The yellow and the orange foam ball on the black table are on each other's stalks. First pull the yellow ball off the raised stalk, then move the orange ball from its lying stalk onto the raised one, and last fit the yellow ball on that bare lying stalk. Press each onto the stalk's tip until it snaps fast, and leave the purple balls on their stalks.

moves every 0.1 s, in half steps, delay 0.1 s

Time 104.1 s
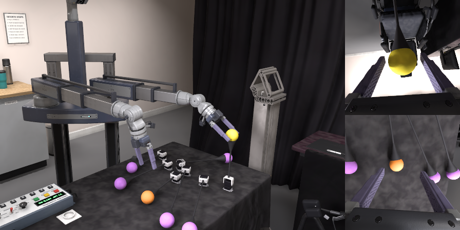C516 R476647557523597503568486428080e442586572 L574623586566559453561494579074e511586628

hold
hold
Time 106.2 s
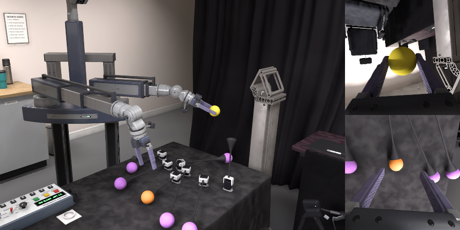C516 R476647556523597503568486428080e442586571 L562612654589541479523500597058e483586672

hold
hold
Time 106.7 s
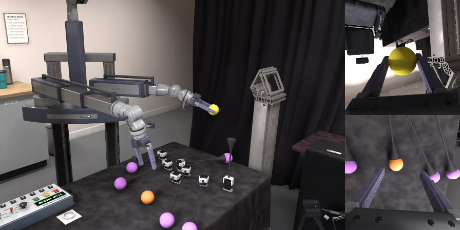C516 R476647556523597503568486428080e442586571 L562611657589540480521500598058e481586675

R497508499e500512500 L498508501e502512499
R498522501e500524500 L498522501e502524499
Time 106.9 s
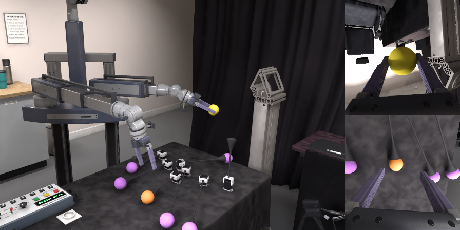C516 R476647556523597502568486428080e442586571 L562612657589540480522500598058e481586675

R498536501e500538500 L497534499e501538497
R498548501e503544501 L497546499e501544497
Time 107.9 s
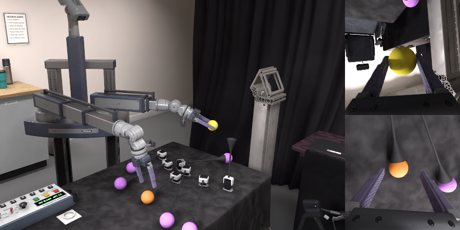C516 R475672556522598502568486428080e443610571 L562637657589542480521500598058e481610675

R498556501e503546501 L498550501e502546499
R500556500e502546499 L497550499e501546497
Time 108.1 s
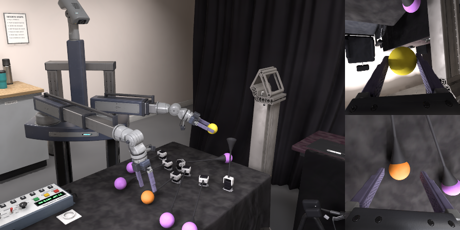C516 R475675556522598502568486428080e443613572 L562641657589542480522500598058e481613675

R499556498e502548499 L497548499e501548497
R498552501e500546500 L500544500e499546498
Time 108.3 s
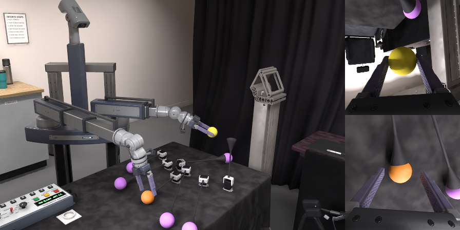C516 R476682556522598502568486428080e443620571 L562647657589542480521500598058e481620675

R498542501e494546500 L500536500e497546499
R497528499e496532500 L498524501e497532499
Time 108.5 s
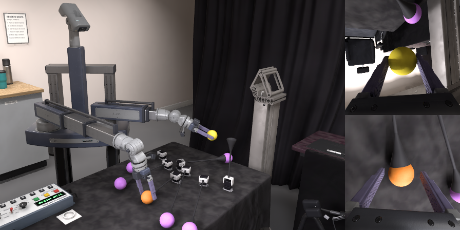C516 R476686556523597502568486428080e443625572 L562651657589541480521500598058e481625675

hold
hold
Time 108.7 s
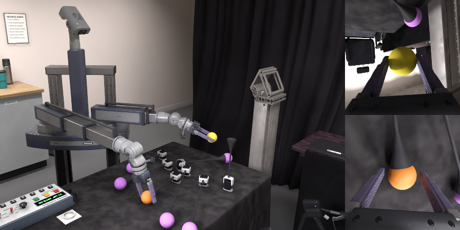C516 R475688556523597502568486428080e442627571 L562653657589541480521500598058e481627675

R500496500
hold
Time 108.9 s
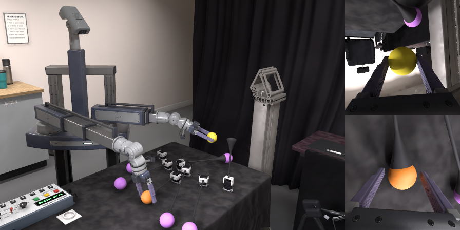C516 R475688556523597502568486428080e442627571 L562653657589541480521500598058e481627675

hold
hold
R498498501500500500468
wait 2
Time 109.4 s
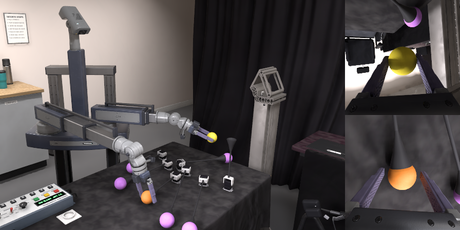C516 R476688556523597502568486428080e442627571 L562653657589541480521500598058e481627675

hold
hold
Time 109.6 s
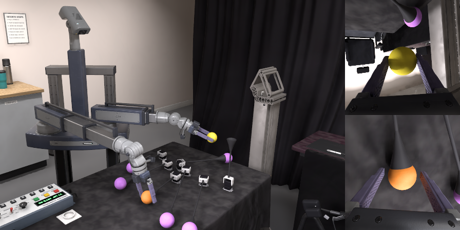C516 R476688556523597502568486428076e442627572 L562653657589541480521500598058e481627675

hold
hold
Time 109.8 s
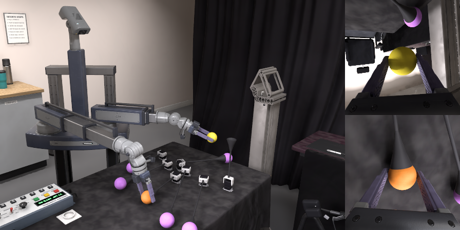C516 R476688556523597502568486428060e442627572 L562653657589541480521500598058e481627675

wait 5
R497498499
hold
hold
R493496492500500496500
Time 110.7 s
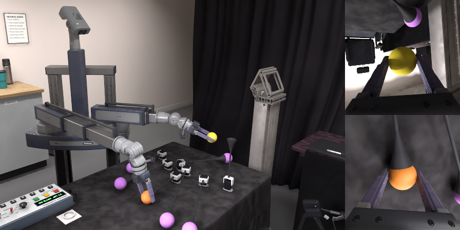C516 R476688556523597503568486428058e442627572 L562653658589541480521500598058e481627675

R488496486500500494500
R485494478501500491500
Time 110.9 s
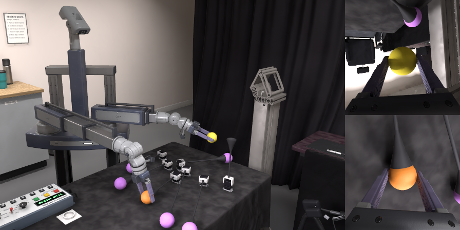C516 R475688555524597503568485428058e442627571 L562653658589541480521500598058e481627675

R486494480501500491500
R490494485
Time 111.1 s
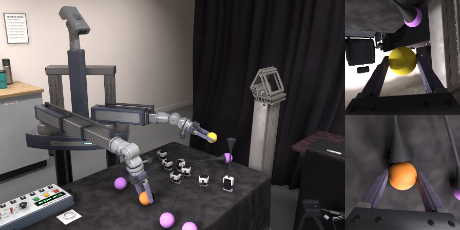C516 R473687553528596503567483428058e437627568 L562653657589540480522500598058e481627675

hold
hold
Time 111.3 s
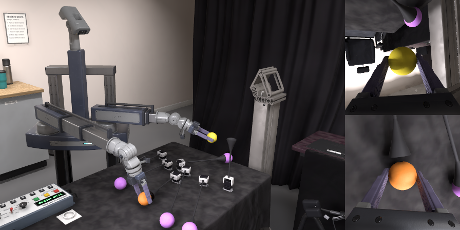C516 R473687552529596503567482428058e437627568 L562653658589540480522500598058e481627675

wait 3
R498492501 L499492498
R498480501e500482500 L499478498e501482497
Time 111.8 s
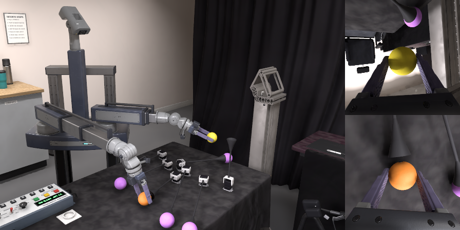C516 R473687552529596503567482428058e437627568 L562652657589540480522500598058e481627675

R498462501e499466498 L497462499e499466498
R498448501e497456499 L498448501e497456499
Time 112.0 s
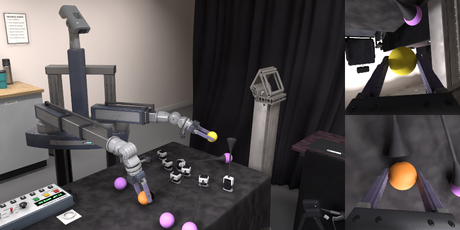C516 R473684552529596503567482428058e437624568 L562649657589540480521500598058e481624675

R497440499e495452498 L498440501e497452499
R497442499e497452497 L498442501e499452498
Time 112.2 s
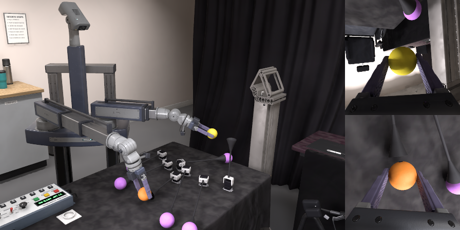C516 R473679552529596503567482428058e436619568 L562644657590540480521500598058e481619675

R499452498e504452499 L498452501e501452497
R500468500e506470500 L498470501e502470499
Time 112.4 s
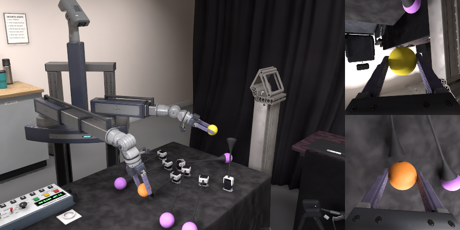C516 R473675552529596503567482428058e436616568 L562640657590540480521500598058e481616675

hold
hold
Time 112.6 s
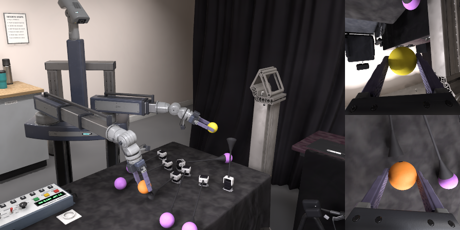C516 R473672552529596503567482428058e437612568 L562638658589541480521500598058e481612675

hold
hold
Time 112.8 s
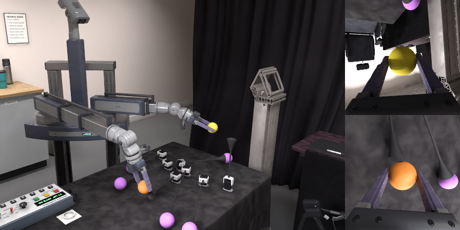C516 R473672552529596503567482428058e437612568 L562638658589540480521500598058e481612675

R501496502499498498500
R517492506497490493500
R535488512494480485500
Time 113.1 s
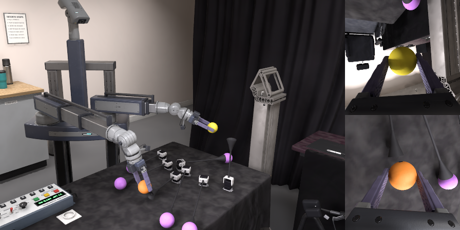C516 R473672552530595503568481429058e437612568 L562638658589540480522500598058e481612675

R550482517489472478500
R555478519486470475500
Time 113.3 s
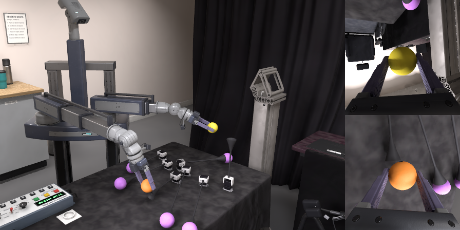C516 R479671554537593503573473438058e438612570 L562638658589540480522500598058e481612675

R556476521486472475500
R556474521484472476500
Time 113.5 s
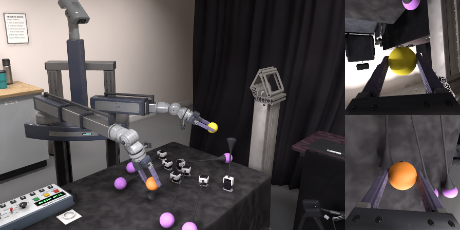C516 R485668556544590502577464447058e439612572 L562638658589540480522500598058e481612675

R555474519481472475500
R555472519480474476500
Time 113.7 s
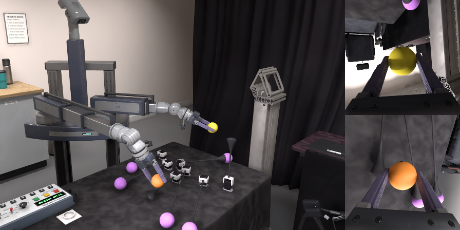C516 R491666558551586501578454457058e440612574 L562638658589540480522500598058e481612675

R555470519480474476500
R555468519478474477500
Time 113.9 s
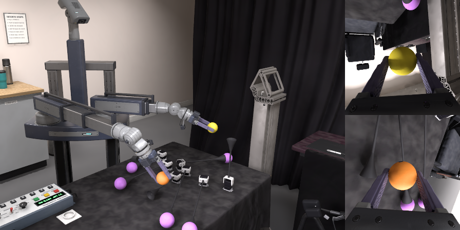C516 R497663560558582500577445468058e441612577 L562638658589540480522500598058e481612675

R554466517476476477500
R555466519476478477500
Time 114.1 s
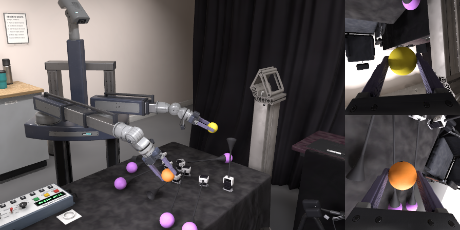C516 R502660562564577499575437480058e443612579 L562638658589540480522500598058e481612675

R553464520474478478500
R553462520472478479500
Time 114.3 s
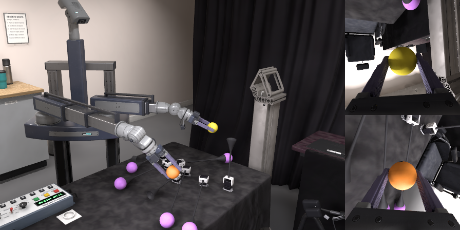C516 R508657564570572498571430492058e445612581 L562638658589540480522500598058e481612675

R552462518472480479500
R552460518472482479500
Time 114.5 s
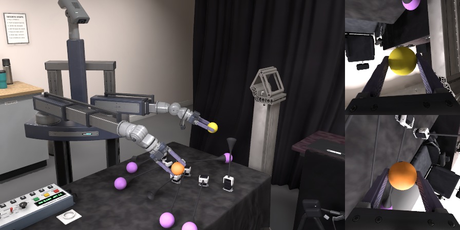C516 R512655565574567496567426501058e446612583 L562638658589540480522500598058e481612675

R552458518470484478500
R552458516468486480500
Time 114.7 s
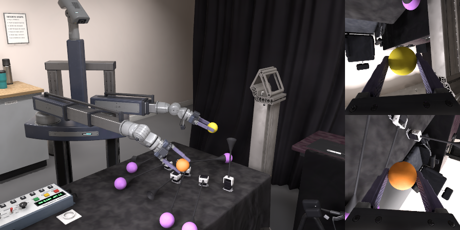C516 R519650568580560494560422516058e449612587 L562638658589540480522500598058e481612675

R552458518467486481500
R552456518467486481500
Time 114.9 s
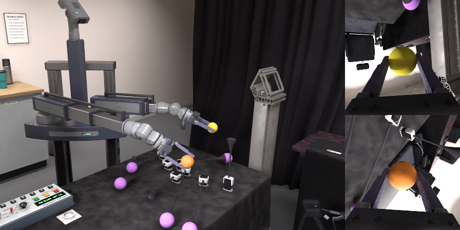C516 R525646570584554492554420528058e452612590 L562638658589540480522500598058e481612675

R551454519467488481500
R551454519465488482500
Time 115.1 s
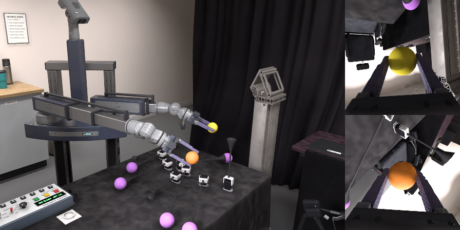C516 R529643571587549490549421537058e453612591 L562638658589540480522500598058e481612675

R551454519465490482500
R550454517463492483500
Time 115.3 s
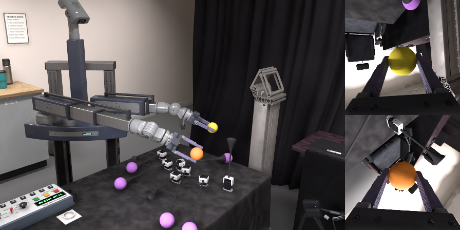C516 R535638573591540487541424551058e458612595 L562638658589540480522500598058e481612675

R550452517463494483500
R550452517464494484500
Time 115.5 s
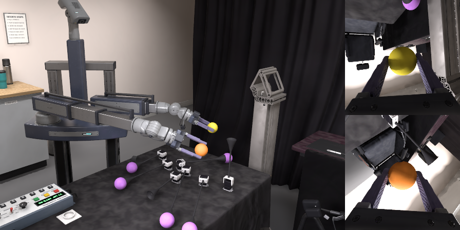C516 R540634575592535485537428559058e459612596 L562638658589540480522500598058e481612675

R550452517464496484500
R550452517462496485500
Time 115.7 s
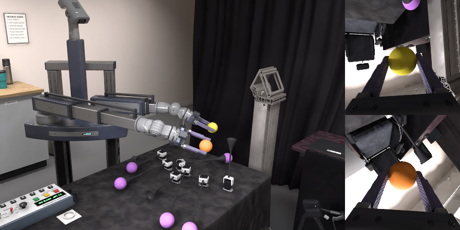C516 R545630576594528483532435569058e463612599 L562638658589540480522500598058e481612675

R548452517462498485500
R546452518462498487500
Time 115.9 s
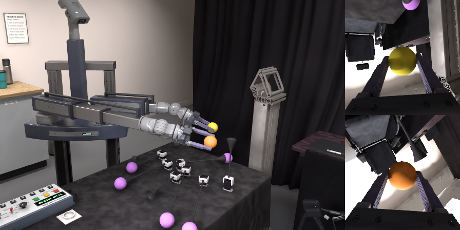C516 R551624579596519480527446579058e469612603 L562638658589540480522500598058e481612675

R543456517465500488500
R542458513468502489500
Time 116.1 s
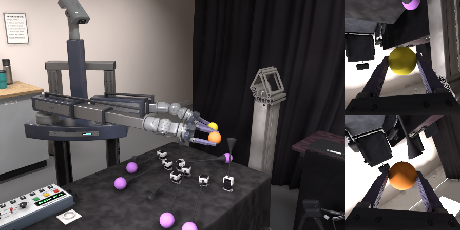C516 R556620580597513478525455586058e473612605 L562638658589540480522500598058e481612675

R540462514470502490500
R538466513471502492500
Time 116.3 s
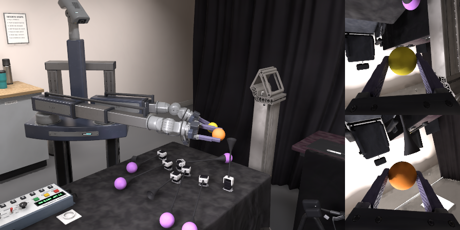C516 R560617582597507477524463590058e477612608 L562638658589540480522500598058e481612675

R538470513474502493500
R540476514479502496500
